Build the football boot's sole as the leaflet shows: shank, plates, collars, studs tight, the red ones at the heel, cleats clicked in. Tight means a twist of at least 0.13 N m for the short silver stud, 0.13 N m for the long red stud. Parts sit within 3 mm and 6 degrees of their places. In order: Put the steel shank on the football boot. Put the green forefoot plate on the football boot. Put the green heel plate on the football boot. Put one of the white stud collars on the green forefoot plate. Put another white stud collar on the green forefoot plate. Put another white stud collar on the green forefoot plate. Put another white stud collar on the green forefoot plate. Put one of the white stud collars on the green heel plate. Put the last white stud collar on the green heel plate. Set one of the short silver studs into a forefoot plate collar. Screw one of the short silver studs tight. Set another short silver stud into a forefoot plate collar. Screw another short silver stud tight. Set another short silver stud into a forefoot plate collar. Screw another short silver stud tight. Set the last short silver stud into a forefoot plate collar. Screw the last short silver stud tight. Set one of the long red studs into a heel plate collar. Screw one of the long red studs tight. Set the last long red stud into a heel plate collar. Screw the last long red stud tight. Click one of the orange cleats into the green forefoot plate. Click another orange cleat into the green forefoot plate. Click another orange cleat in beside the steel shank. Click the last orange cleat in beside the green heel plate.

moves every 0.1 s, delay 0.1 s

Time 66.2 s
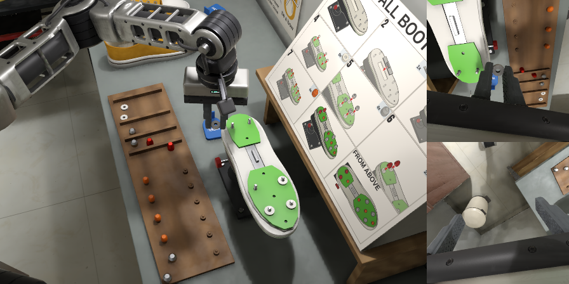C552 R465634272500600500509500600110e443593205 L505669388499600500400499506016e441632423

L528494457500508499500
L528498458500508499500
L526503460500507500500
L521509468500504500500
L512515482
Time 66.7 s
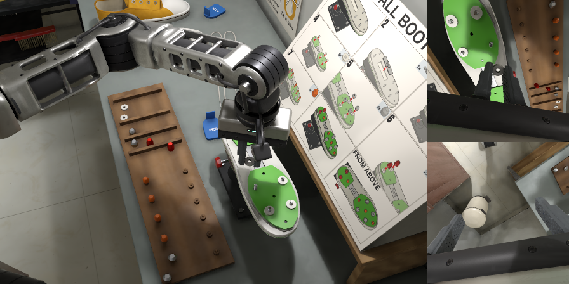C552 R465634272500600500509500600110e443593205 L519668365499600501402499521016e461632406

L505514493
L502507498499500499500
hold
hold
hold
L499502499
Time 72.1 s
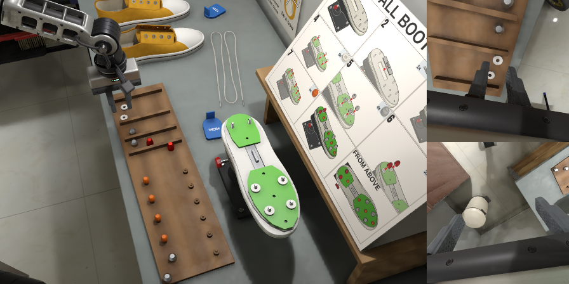C552 R465634272500600500509500600110e443593205 L446708436500600500405500469026e381623428

hold
hold
L500508500500498500500
L500515500500496500500
L500516500
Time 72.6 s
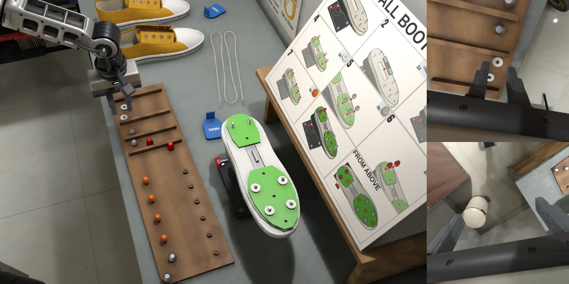C552 R465634272500600500509500600110e443593205 L446711436500600500406500467026e381624428

L500515500
L500511500
L500507500
hold
L500502500
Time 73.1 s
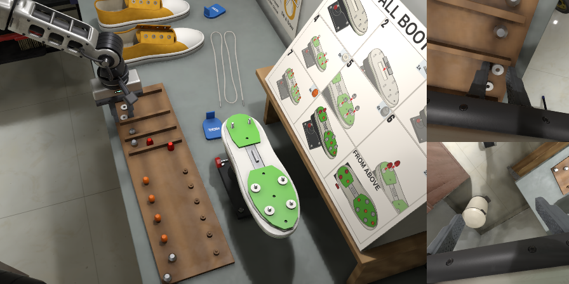C552 R465634272500600500509500600110e443593205 L446717436500600500406500466026e384624429

L500501500
hold
hold
L500500500500500500473
hold
hold
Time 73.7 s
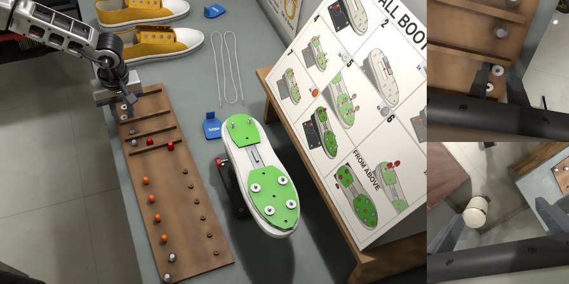C552 R465634272500600500509500600110e443593205 L446717436500600500406500466017e385624429

hold
L500494500
L500483500
L507474496
L519468491499501500500e502503501
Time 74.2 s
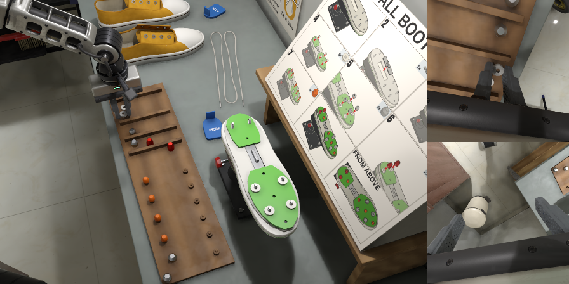C552 R465634272500600500509500600110e443593205 L446712436500600501406501466016e383624429

L529466487500503501500e511506504
L535467484500503501500e522508507
L538470482500503500500
L541472482500504500500
L541474481500504500500
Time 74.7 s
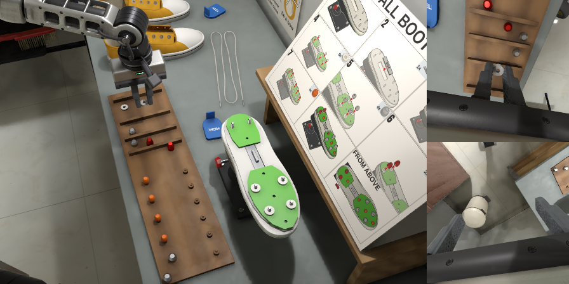C552 R465634272500600500509500600110e443592205 L464694428500600500404500471016e391626431

L542473481500504500500
L541475481500504500500
L542476480500504500500
L543477480500504499500
L543478480500504499500
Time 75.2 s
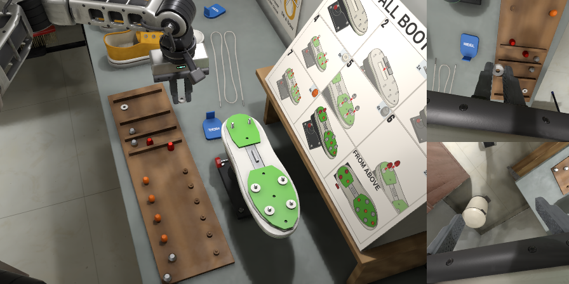C552 R465634272500600500509500600110e443593205 L487680417500600500402500479016e414630432

L544479480500504500500
L544481480500503500500
L544485480501503500500
L544489480501503499500
L537497483500502499500
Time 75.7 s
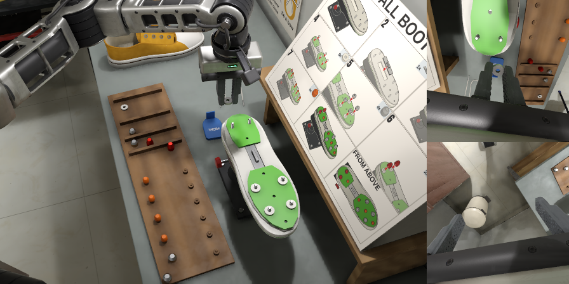C552 R465634272500600500509500600110e443593205 L512670406499600500401499485016e441632423

L522508490
L510511496
L503506500
hold
hold
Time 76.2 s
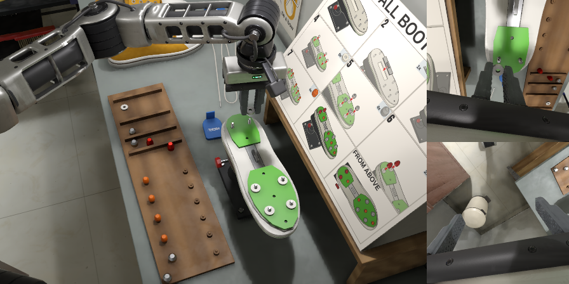C552 R465634272500600500509500600110e443593205 L520672402500600500401500486016e451633416

hold
L500501499
L500503497
L500504496
L500505497
L500505499
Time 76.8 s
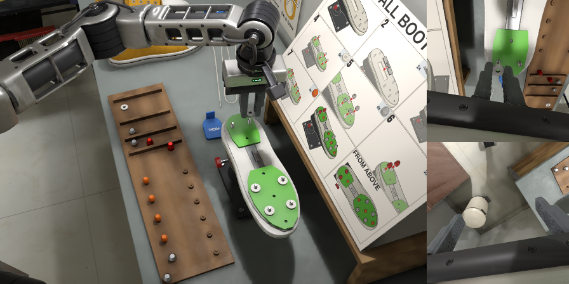C552 R465634272500600500509500600110e443593205 L520673401500600500401500486016e451633416

L500505500
L500505500
L500505500
L500505500
L500505500
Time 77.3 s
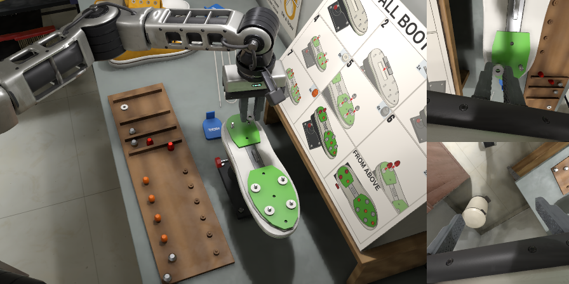C552 R465634272500600500509500600110e443593205 L521676401500600500401500486016e451634416

L500505500
L500505500
L500505500
L500505500
L500504500
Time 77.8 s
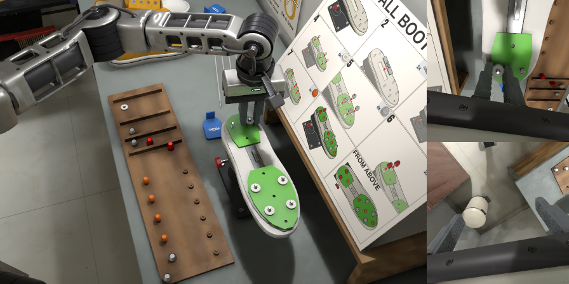C552 R465634272500600500509500600110e443593205 L521679401500600500401500486016e451635416

hold
hold
L500501500500500500510
L500501500500500500509
hold
hold
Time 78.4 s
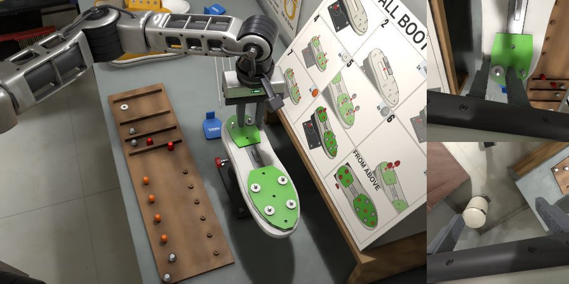C552 R465634272500600500509500600110e443593205 L521680401500600500401500486025e451635416

L499494501
L497484502
L487482507
L471490517
L460499524
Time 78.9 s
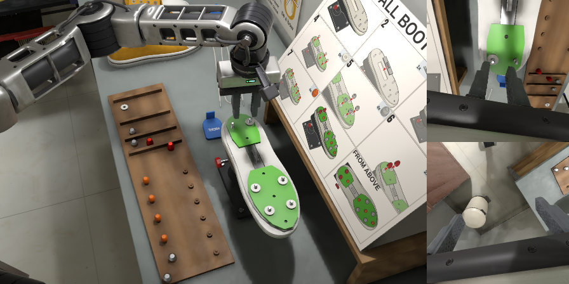C552 R465634272500600500509500600110e443593205 L516674403500600500401500486025e449634418

L457506526
L457510525
L456513525
L457515526
L458516525e454495509
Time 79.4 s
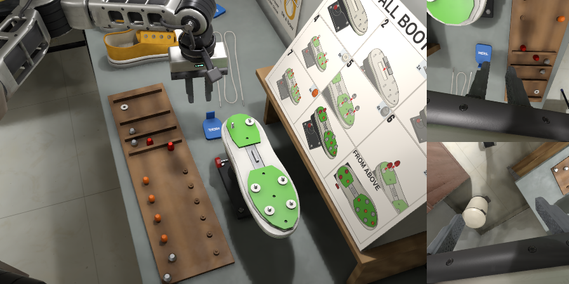C552 R465634272500600500509500600110e443593205 L492679417501600500401501486025e424632430

L458517524e455494506
L458517524e456494503
L458518525e458491499
L459520524
L459522524
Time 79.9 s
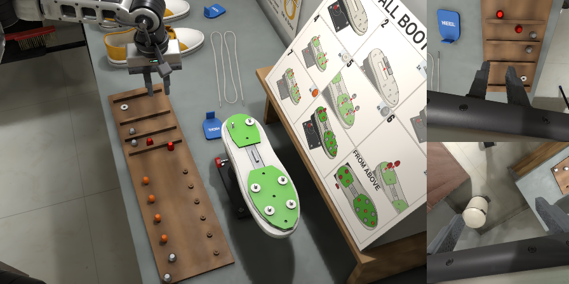C552 R465634272500600500509500600110e443593205 L469689431500600500401500486025e399628432

L460523524
L462525523
L465527521e477497493
L473526516
L484522510
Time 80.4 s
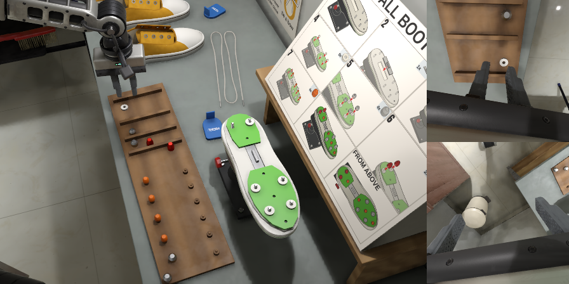C552 R465634272500600500509500600110e443593205 L448703443500600500401500486025e382624429

L492516504
hold
hold
hold
L501508500
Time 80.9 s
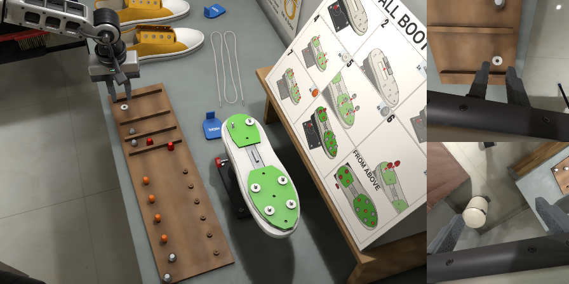C552 R465634272500600500509500600110e443594205 L445708445500600500401500486025e381624428

L501516501
L500517501
L500515500
L500511500
L500507500
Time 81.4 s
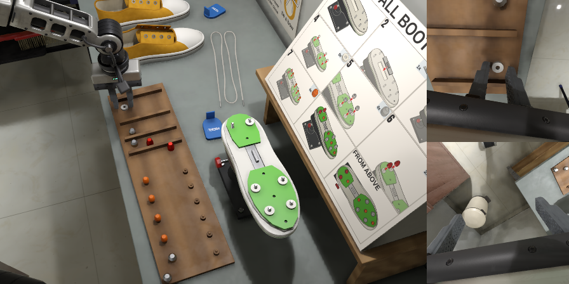C552 R465634272500600500509500600110e443594205 L445716445500600500401500486025e384625429

L500504499
hold
hold
hold
L500500500500500500474
hold
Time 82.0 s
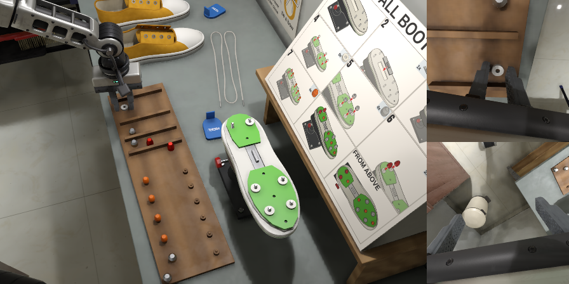C552 R465634272500600500509500600110e443594205 L445717445500600500401500486025e385625430

hold
hold
L500494500
L501484500
L506474496500501500500e493499498
L516467489500504500500e499502500
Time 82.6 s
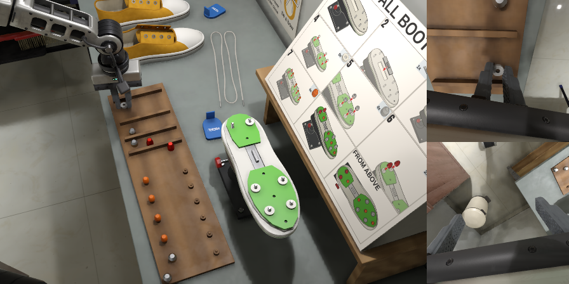C552 R465634272500600500509500600110e443594205 L445714445500600500401500486016e384624429

L526466482500507500500
L532468478500508501500
L534470476500508501500
L536472475500509500500
L537473475500509500500
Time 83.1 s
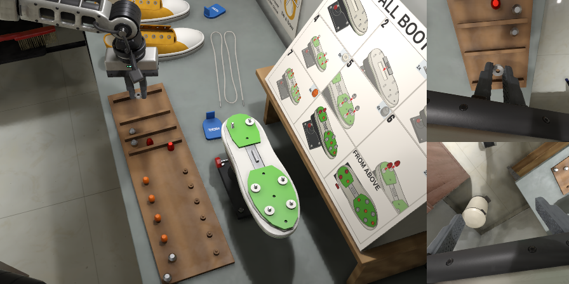C552 R465634272500600500509500600110e443593205 L459696435500600500400500498016e389625431

L537474475500509500500
L538475474500510500500
L538476474500510500500
L538477474500510500500
L539478474500509500500
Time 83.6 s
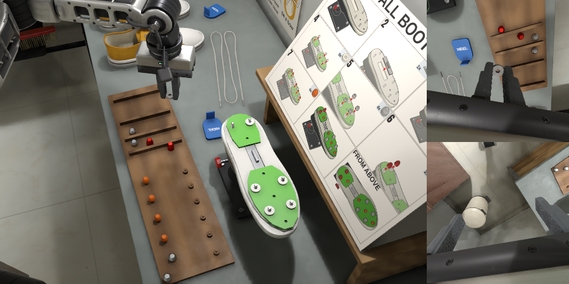C552 R465634272500600500509500600110e443593205 L480681421500600500401500517016e409630432

L540479473500509500500
L540481472500509499500
L540485472500508499500e545500484
L540489473500507500500e544497480
L532497478500505500500
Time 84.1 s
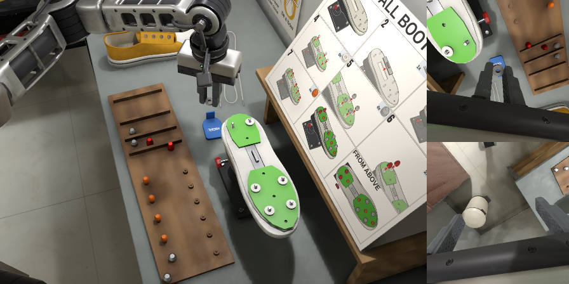C552 R465634272500600500509500600110e443593205 L502670406500600500406500533016e435633426

L519508487
L509511495
hold
hold
hold
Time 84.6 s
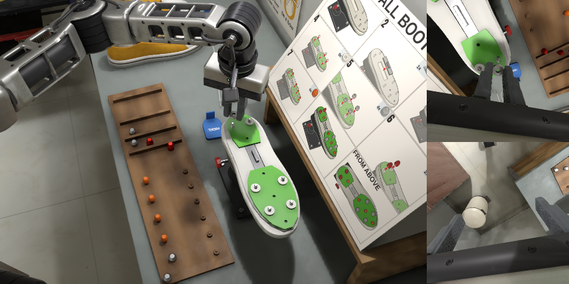C552 R465634272500600500509500600110e443593205 L512672399500600500407500537016e445633420

L500501500
hold
L499502498
L499503497
L499504497
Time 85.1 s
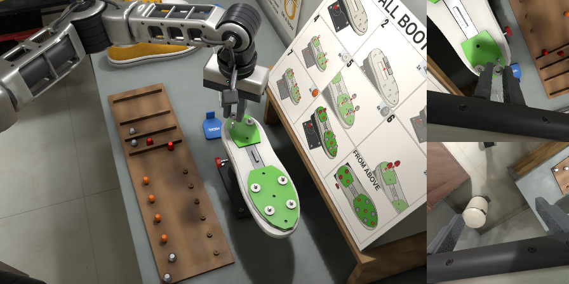C552 R465634272500600500509500600110e443593205 L512673398500600500407500537016e445634420

L499505498
L499505499
L500505500
L500505500
L500505500
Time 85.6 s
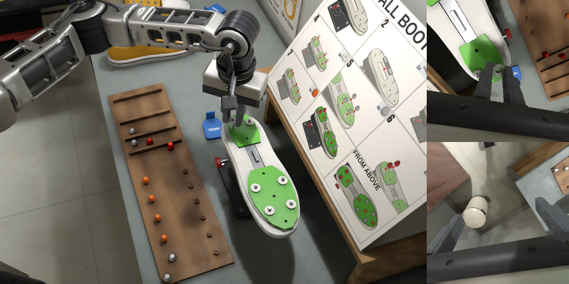C552 R465634272500600500509500600110e443593205 L512675398500600500407500537016e445634421

L500505500
L500505501
L500505501
L500505500
L500505500
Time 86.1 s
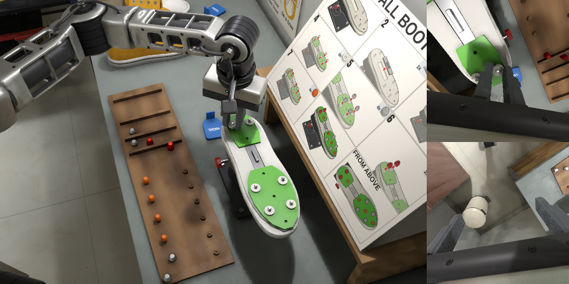C552 R465634272500600500509500600110e443593205 L512678398500600500407500537016e444635421

L500504500
L500503500
hold
hold
L500501500500501500510
hold
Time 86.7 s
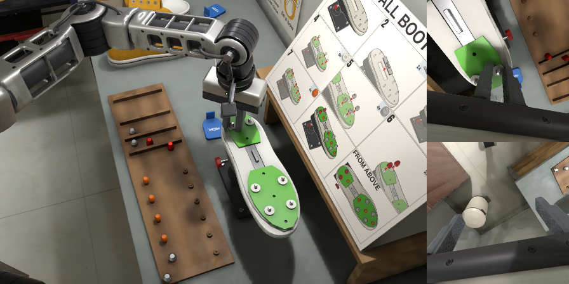C552 R465634272500600500509500600110e443593205 L512680398500600500407500538016e444636421

hold
hold
L500498500
L498490500500499500500
L494482501500498500500
L479486507500494500500
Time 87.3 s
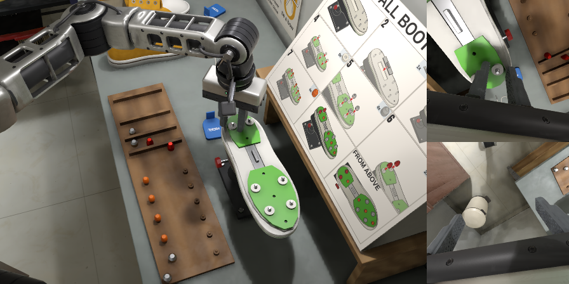C552 R465634272500600500509500600110e443593205 L511678398500600500407500538026e444635421

L463497512500489500500
L455508514500486500500
L455515514500484500500
L455520514499483501500
L456522513499483501500
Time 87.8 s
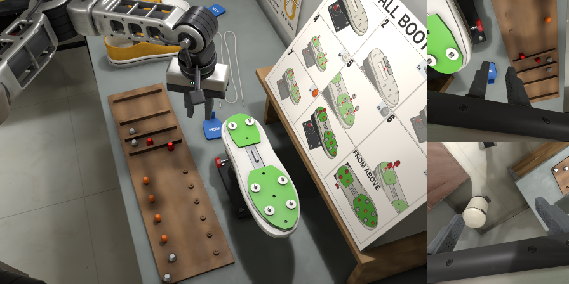C552 R465634272500600500509500600110e443593205 L492678404501600501402500517026e426633429

L457523513500483500500
L458525513500483500500
L459527513500483500500e457490500
L461529512500484500500e463492497
L464531511499485500500
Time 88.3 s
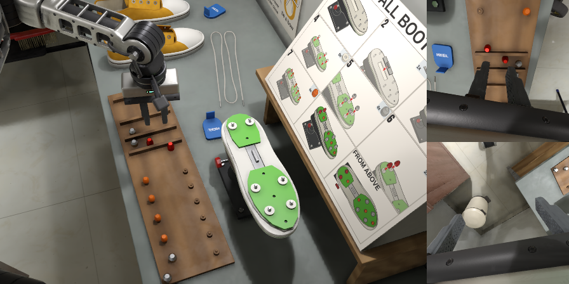C552 R465634272500600500509500600110e443593205 L468692411500600501401500484026e400627432

L468532510500487501500
L480528506500492501500
L491521503
L497512502
hold
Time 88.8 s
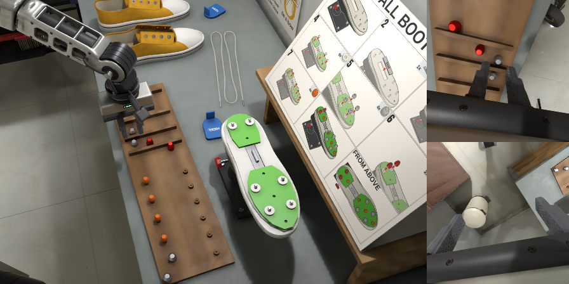C552 R465634272500600500509500600110e443593205 L455707415500600500406500466026e390624431

hold
hold
L500507500
L500515500
L500517500
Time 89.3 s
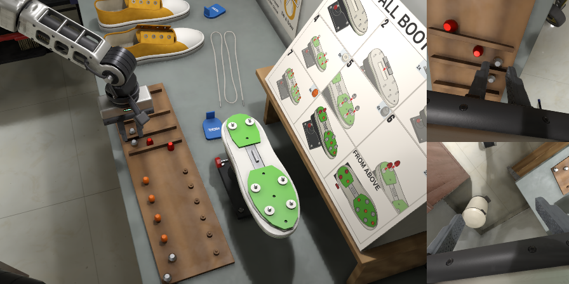C552 R465634272500600500509500600110e443593205 L454710415500600500406500466026e391624431

L500515500
L500511500
L500507500
L500504500
hold
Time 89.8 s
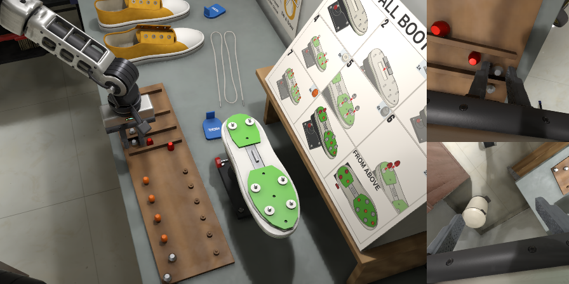C552 R465634272500600500509500600110e443593205 L454717415499600500406499466026e395625432

hold
hold
L500500500500500499474
hold
hold
hold
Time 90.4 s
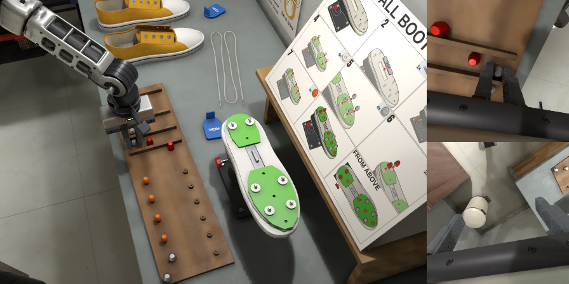C552 R465634272500600500509500600110e443593205 L455717415500600500406500466016e395625432

L500494500
L500484500
L506473496500496500500e492501499
L514465489500490501500e499505501
L522463482500485501500
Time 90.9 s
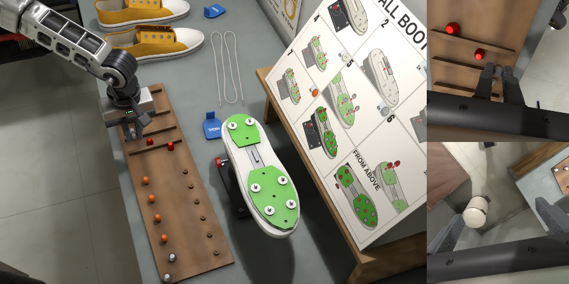C552 R465634272500600500509500600110e443593205 L456708414500600500408500462016e392625431

L528466477500482500500
L533469474500479500500
L535472473500477500500
L536474472500476500500
L536475471500476500500
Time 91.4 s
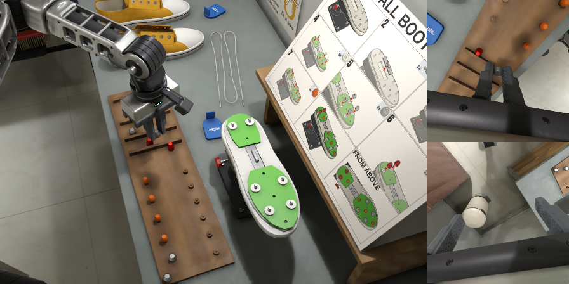C552 R465634272500600500509500600110e443593205 L473690401500600500429500430016e406629432

L537476471500475500500
L537478471500475500500
L537479470500475500500
L538480470500474499500
L538481470500474499500
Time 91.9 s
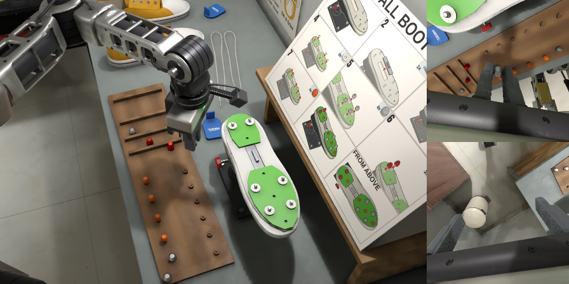C552 R465634272500600500509500600110e443593205 L494677384499600500470500405016e433634427

L538482469500475500500
L539483469500476500500
L540485469500476499500
Re499500500 L540487468500477499500e535490463
L540490468501478499500
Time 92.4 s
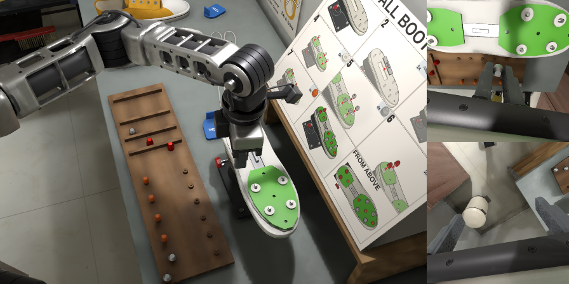C552 R465634272500600500509500600110e443593205 L516668367499600499517500401016e458633410

L540495469501480499500
L539503470500482499500
L530512477500488499500
L517518488500495499500
L507516497
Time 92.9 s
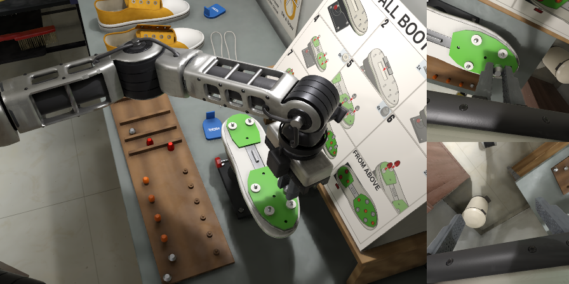C552 R465634272500600500509500600110e443593205 L535669352499600500546500411016e473629387

L502509500
hold
L500500500
hold
L501501500
L502502501
L503504502
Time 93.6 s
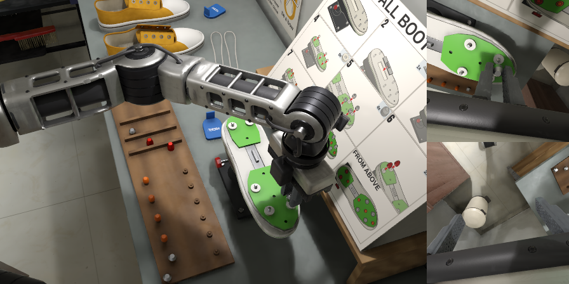C552 R465634272500600500509500600110e443593205 L536672351500600500547500411016e474631386

L502505501
L501505501
L500505501
L500505500
L500505500
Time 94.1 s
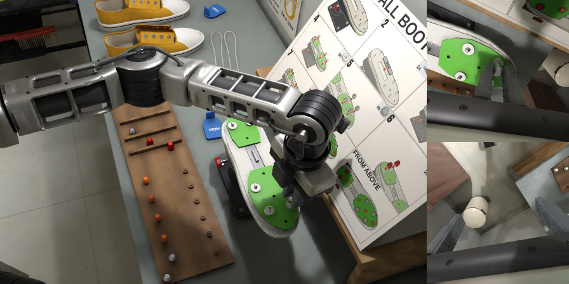C552 R465634272500600500509500600110e443593205 L537675352500600500546500411016e474632385

L500505500
L500505500
L500504500
hold
hold
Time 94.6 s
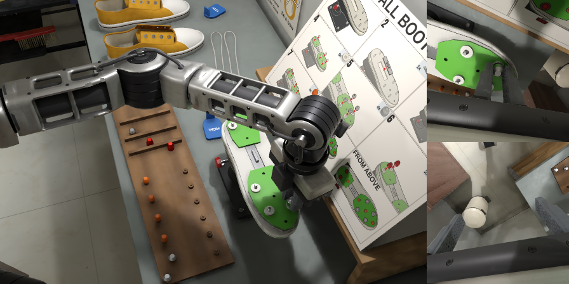C552 R465634272500600500509500600110e443593205 L537677352500600500547500411016e474633385

L500502500500512500500
L500502500500526500500
L500502500500541500500
L500501500500552500500
L500501500500557500500
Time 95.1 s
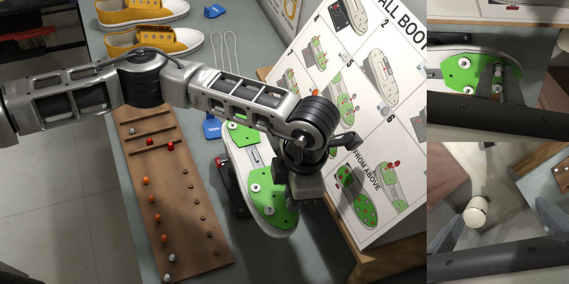C552 R465634272500600500509500600110e443593205 L537677352500600500501500400015e474633385

L500501500500558501500
L500501500500557501500
L500501500500557500500
L500501500500557500500
L500501500500557501500
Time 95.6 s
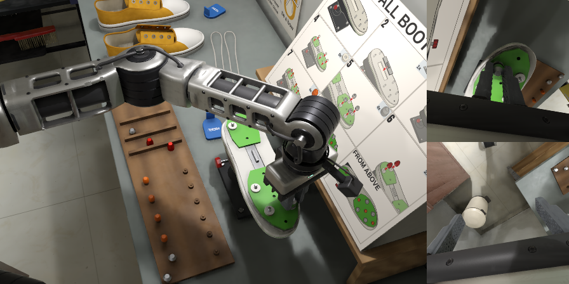C552 R465634272500600500509500600110e443593205 L537677352500600500411501454015e474632386

L500501500500558500500
L500501500500558500500
L500501500500557501500
L500501500500557501500
L500501500500557500500
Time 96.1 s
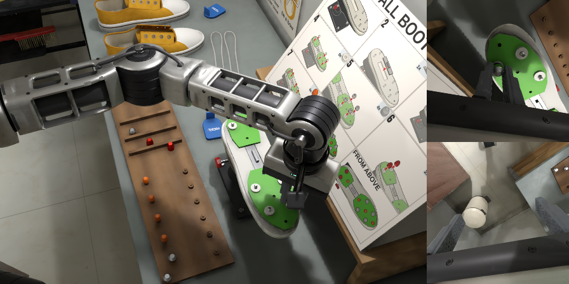C552 R465634272500600500509500600110e443593205 L537677352500600500418500558015e474631386

L500500500500557500500
L500501500500558500500
L500501500500556500500
L500500500500545500500
L500500500500532500510
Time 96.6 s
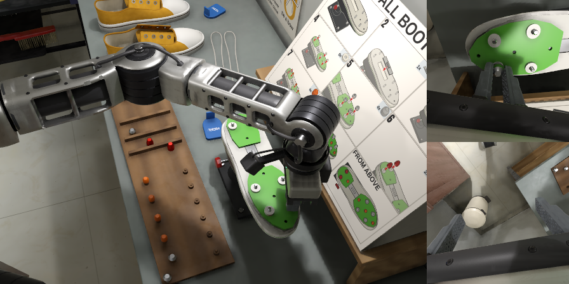C552 R465634272500600500509500600110e443593205 L537677352500600500511500599015e474631386

L500500500501517500507
hold
L500500500500501500500
L500500500500498500500
L500500500500487500500
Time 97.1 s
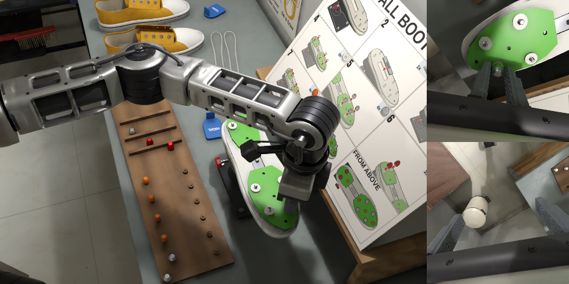C552 R465634272500600500509500600110e443593205 L537677352500600500532500595022e474631386

L500500500500474500500
L500500500500459500500
L500500500500448500500
L500500500499443500500
L500500500499441500500
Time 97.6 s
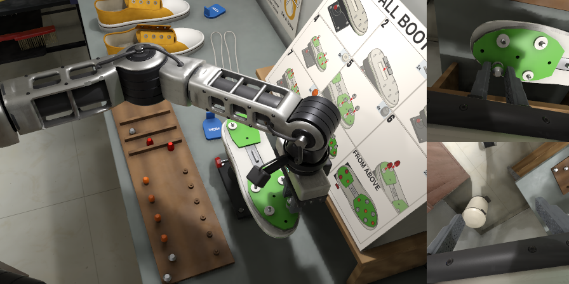C552 R465634272500600500509500600110e443593205 L537677352500600500463500593022e474631386

L500500500500441500500
L500500499500442500500
L500500499500442500500
L500500500500442500500
L500500500500442500500
